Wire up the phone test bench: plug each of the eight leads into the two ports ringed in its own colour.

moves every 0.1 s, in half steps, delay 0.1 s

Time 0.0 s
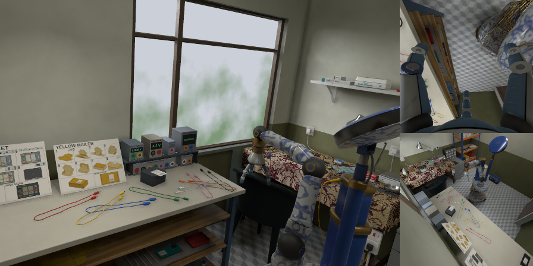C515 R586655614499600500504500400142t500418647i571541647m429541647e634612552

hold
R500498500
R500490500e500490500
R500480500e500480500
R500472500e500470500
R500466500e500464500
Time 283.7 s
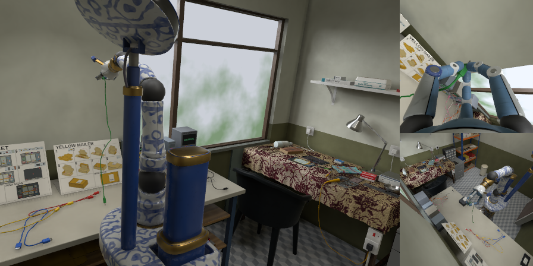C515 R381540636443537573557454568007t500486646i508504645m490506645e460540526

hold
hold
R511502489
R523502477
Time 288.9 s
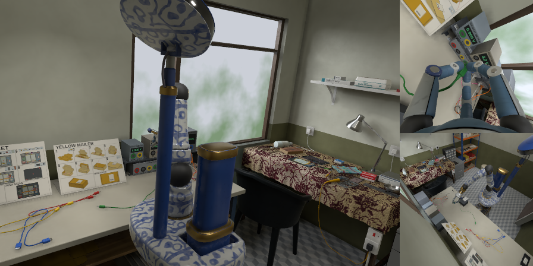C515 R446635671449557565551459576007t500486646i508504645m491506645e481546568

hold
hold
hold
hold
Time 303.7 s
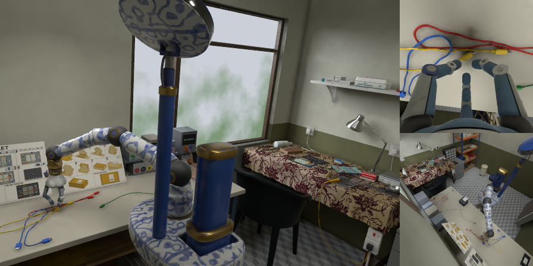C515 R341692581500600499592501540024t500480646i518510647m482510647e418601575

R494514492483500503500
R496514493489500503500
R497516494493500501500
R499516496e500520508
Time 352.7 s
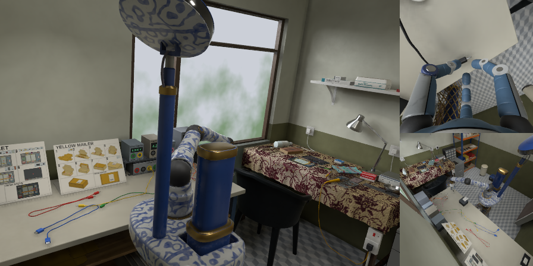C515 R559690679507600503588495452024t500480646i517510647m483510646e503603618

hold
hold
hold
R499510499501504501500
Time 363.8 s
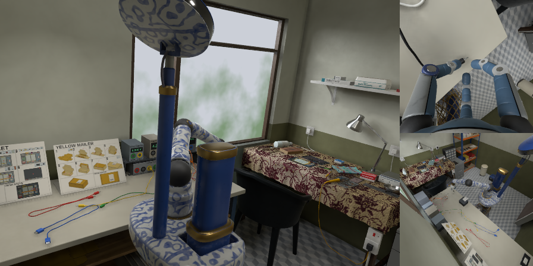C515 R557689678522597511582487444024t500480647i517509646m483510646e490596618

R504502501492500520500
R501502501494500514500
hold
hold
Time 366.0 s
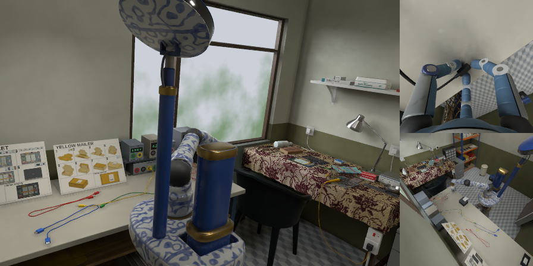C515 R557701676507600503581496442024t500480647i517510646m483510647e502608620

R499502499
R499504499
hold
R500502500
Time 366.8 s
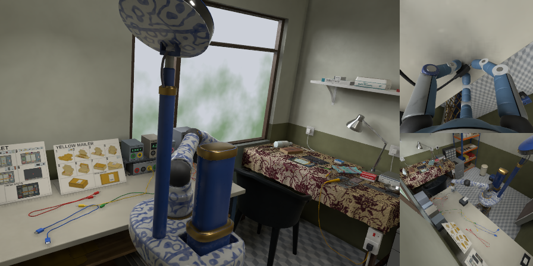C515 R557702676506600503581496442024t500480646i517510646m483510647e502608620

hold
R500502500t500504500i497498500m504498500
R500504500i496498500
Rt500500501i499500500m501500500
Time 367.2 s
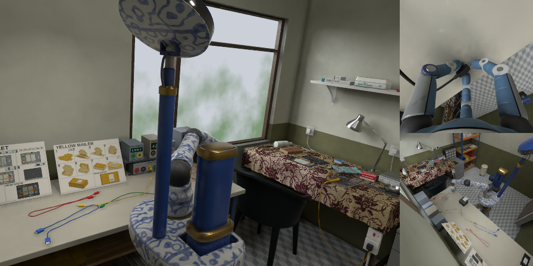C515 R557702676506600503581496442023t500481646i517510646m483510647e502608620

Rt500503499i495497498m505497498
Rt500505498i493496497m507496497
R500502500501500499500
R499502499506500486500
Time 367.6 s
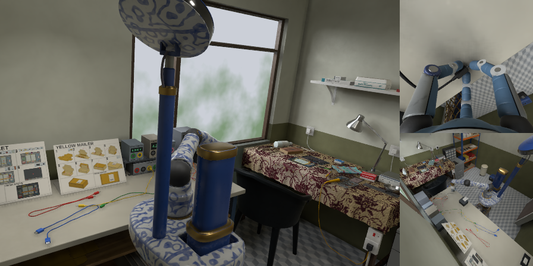C515 R557702676506600503581497442014t500484646i513507645m488507645e502608620

R497500497511500472500
R494500497514500466500
R496500496516500465500t500503499i498499499m504496498
R496498496516500465500
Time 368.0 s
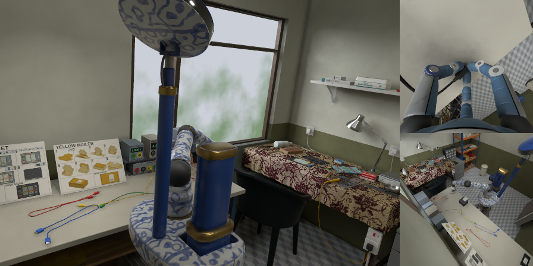C515 R557702676522597510580488441010t500486645i510506644m489508645e491603620

R496500496514500463500
R497500497514500463500
R497500497516500465500m503495498
R497500497516500465500
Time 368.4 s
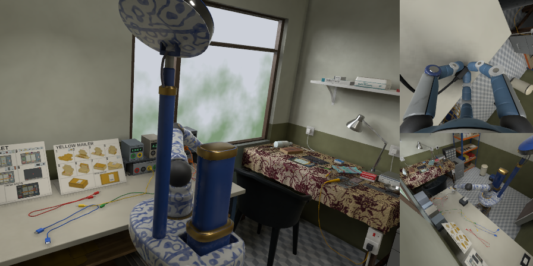C515 R556701676546586521576475439010t500485646i510506644m489507645e476603618

R494500497514500463500
R494500497514500463500t500504498i499500500
R494502497516500465500
R497502497516500465500
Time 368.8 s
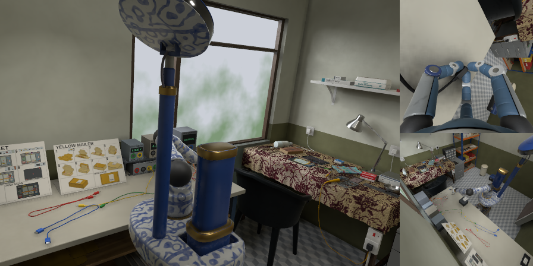C515 R556701676565570530568464436010t500485646i510506644m489507645e460612616

R496500499514500466500
R496498501511500477500
Ri500499500m503494498
R501502499
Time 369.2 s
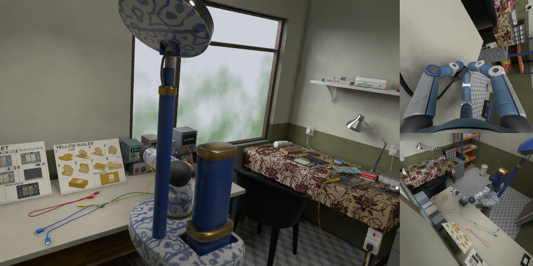C515 R555701676578552535560457432010t500485645i510506645m489507645e446633610

hold
Ri497499498m503495497
hold
Rt500505498m504495497
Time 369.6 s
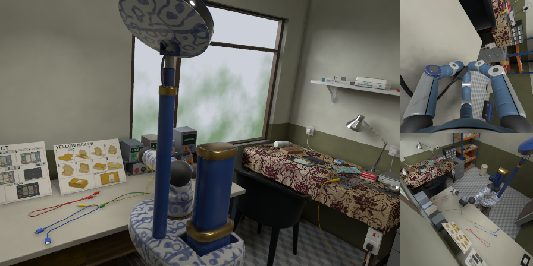C515 R555701676579550536559457432010t500485646i510505645m489506646e446635610

R500504500t500506497i496498498m506493496
R500506500t500507497i495497497m507492495
hold
R500498500t500507497i495497497
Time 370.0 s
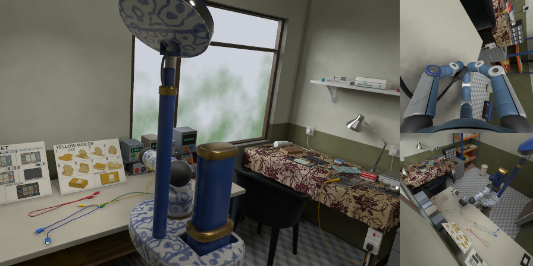C515 R555702676579550536559457432009t500485645i509505644m489506645e446635610

R500496500
R500496500t500511495i491494495m511490492
Rt500512494i490494494m512489491
R500498500i491494494m513489491
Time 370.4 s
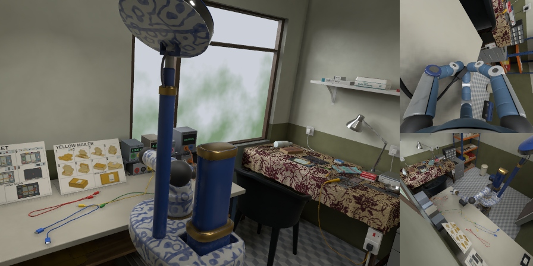C515 R555701676579550536559457432008t500486645i508505643m489506645e446635610

hold
R500498500
R500496500t500510495i494496496m510490493
R501490499t500508496i497498498m507492495
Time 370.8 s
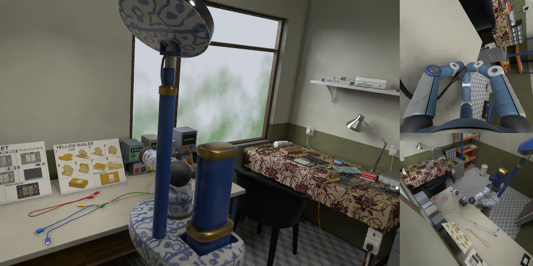C515 R555701676579550536559457432007t500486645i508504643m489506644e446635610

R501486499
R500482500
R500478500
R500476500
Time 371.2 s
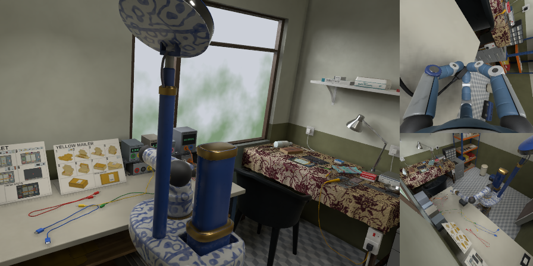C515 R555699675579550536559457432008t500486645i509504643m489506645e446632610

R500476500
R500482500
hold
hold
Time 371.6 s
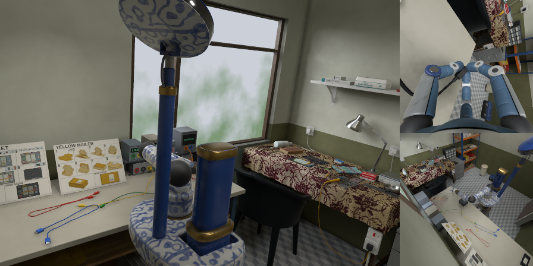C515 R555694675579550536559457432008t500486645i509504643m489506645e446628610

hold
R500510500
R500520500t500509496i497497499m507491495
R500526500
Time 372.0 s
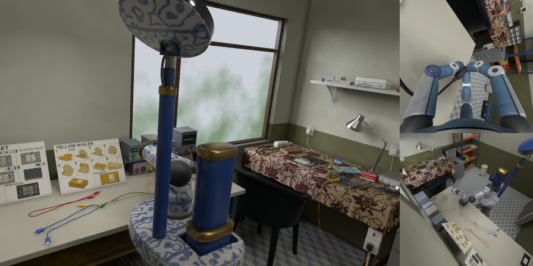C515 R555694676579550536559457432008t500486645i509504643m489506645e446628610

R500530500
R500526500
R500518500
R500512500
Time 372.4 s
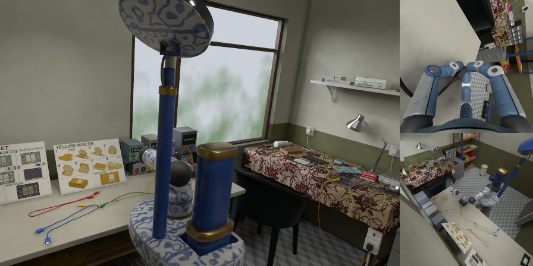C515 R555700676579550536559457432008t500485646i509504644m489506645e446634610

R500508500
R500504500
Rt499510495
R499498499
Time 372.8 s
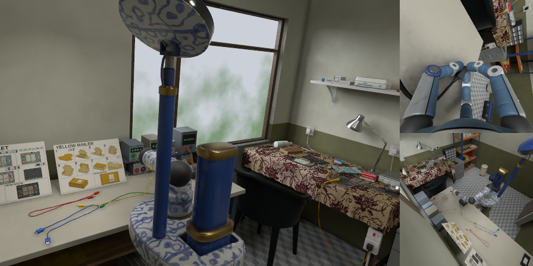C515 R555702676579550536559457432008t500485646i509504644m489506645e446636610

R499494499
R500486500t499511494i496497497m508490494
R500478500i496496497
R501474499
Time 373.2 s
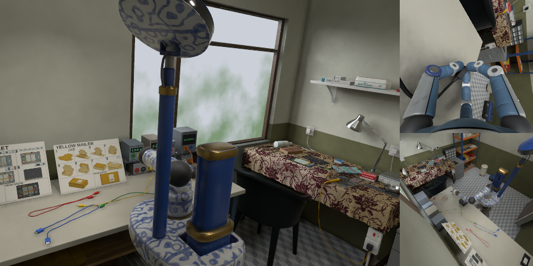C515 R555701676579550536559457432008t500486645i509504644m489506645e446634610

R500472500
R500474500
R500478500
R500488500
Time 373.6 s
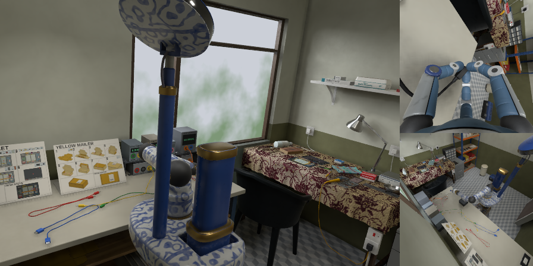C515 R555696676579550536559457432008t500486645i509504644m489506645e446629610

hold
hold
hold
R500510500
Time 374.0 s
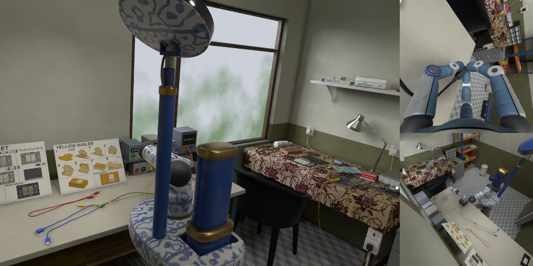C515 R555694676579550536559457432008t500486645i509504644m489506645e445628610

R500522500
R501528499
R501524499t500509496i498498499m507493496
R500514500t500503499i499499500m502497499
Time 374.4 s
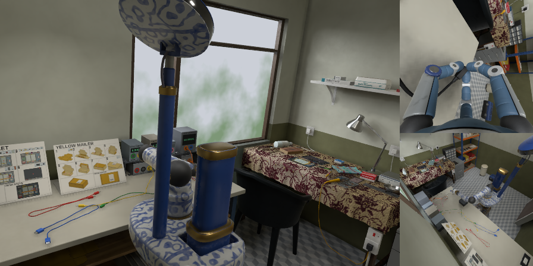C515 R555697675579550536559457432008t500486645i509504644m489506645e446631610

Rt500499500i501500500m499500500
Rt500499500i501501500m499500500
R500500500t500498499i502501499m498501499
Ri502501500
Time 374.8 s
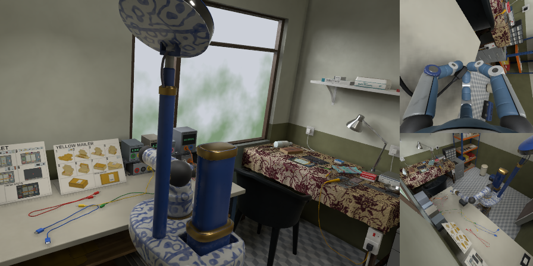C515 R555699675579550536559457432012t500484646i510505644m487507646e446633610

Rt500494500i507504501m494503500
Rt500492501i510506502m492504501
Ri509506502m493504501
Ri506504502m496503501
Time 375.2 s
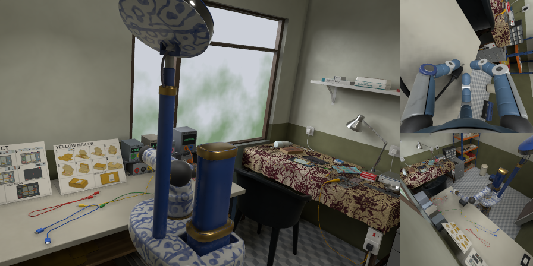C515 R555699675579550536559457432027t500477646i517509645m481510645e446633610

Rm498502501
Ri502502501
hold
Ri501501500
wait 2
R500498500497500506500t500504500i496497500m504498500
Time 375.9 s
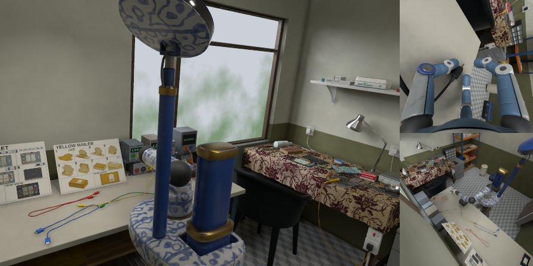C515 R555699675579550536559457432034t500475646i522513647m479512647e446633610

R500498500494502511500
R500498500492502520500t500504500i496497500m504497500
R500496500489502525500t500501500i498499499m502499499
R500494500487502530500t500505498i493496497m507496497
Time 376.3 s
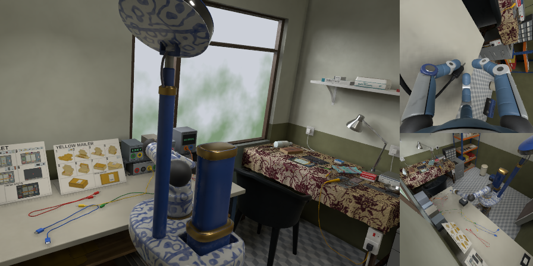C515 R555699675575557533562459433026t500479646i518510647m482511647e450624613

R500494500486502531500t500501500i499500500m501499500
R500494503486502534500t500504499i494497498m506497498
R500494503484502535500t500508497i490494495m510494495
R501494501487502533500t500499500i500500501m500500501
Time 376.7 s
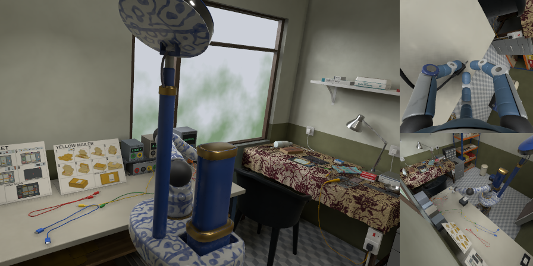C515 R555699675560575526569467435019t500482646i515508645m486508645e462609616

R500496500489502528500t500497502i505503503m495503503
R500498500492502523500
R500504500494500514500
R503510500497500508500
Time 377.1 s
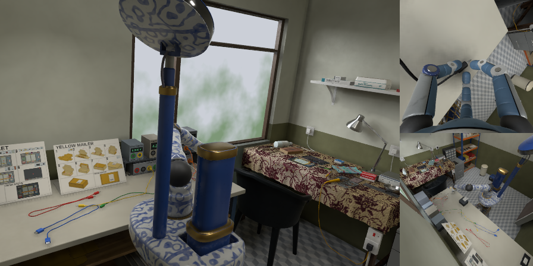C515 R554698675543589518574477437020t500481646i515509646m485509646e473602618

R501516501
R500518500
R500516500
R501510499
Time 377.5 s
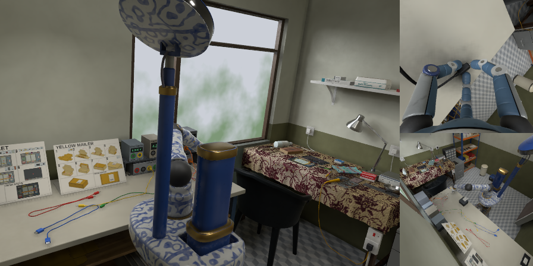C515 R555701676541590517575478437021t500482646i516509647m484509647e476603619

Rm499500500
Rt500498501
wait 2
Ri499499500m500499500
Rt500502499i495497497m504497498
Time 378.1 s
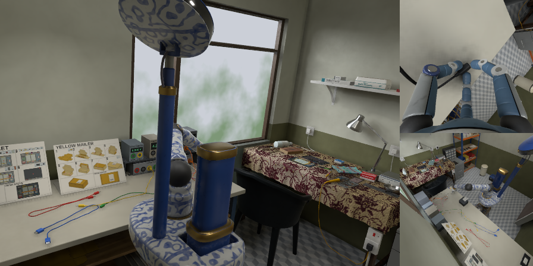C515 R554701676540590518575479437020t500483646i516509647m485510646e477603619

Rt500504499i492496496m506495497
R501506499
Ri496498498m504497498
Ri498499500
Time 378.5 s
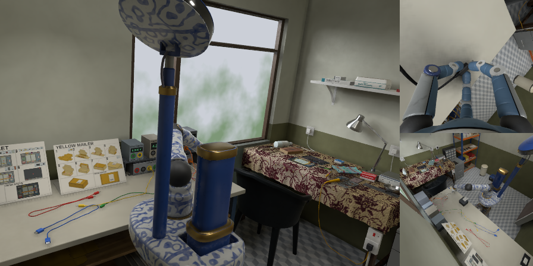C515 R554702676540590517575479437012t500485645i511507644m488508645e477603619

hold
Rt500502499i499499500
hold
hold
